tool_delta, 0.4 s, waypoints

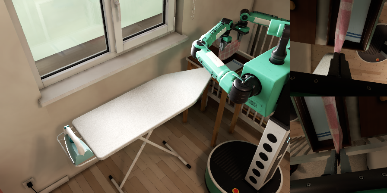R 704 1144 1871, 0 100 0, -60 0 80, 8. L 544 1147 1749, -1 100 -2, 59 -1 -81, 2. Base. Camera 1356, -2 68 73, 100 3 0

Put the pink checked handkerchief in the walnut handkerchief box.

R492501500500500500492 L508500500500500500498 B500500500
